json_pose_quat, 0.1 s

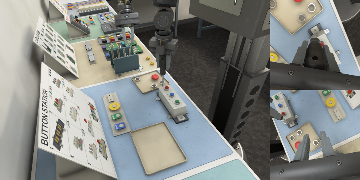R 432 -206 237, 19 52 -83, 94 -34 0, 24. L 341 -45 162, 0 0 -100, -65 76 0, 33. Base. Camera 717 589 617, -27 -73 -62, -91 40 -8
{"right": {"position": [0.432, -0.206, 0.237], "rotation": [0.166, -0.784, -0.548, -0.238], "gripper": 0.024}, "left": {"position": [0.341, -0.045, 0.162], "rotation": [0.001, 0.345, -0.939, -0.001], "gripper": 0.033}, "base": [0.000, 0.000, 0.000]}

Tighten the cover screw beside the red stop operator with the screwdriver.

{"left": {"position": [0.342, -0.045, 0.160], "rotation": [0.000, 0.082, -0.997, -0.001], "gripper": 0.000}}
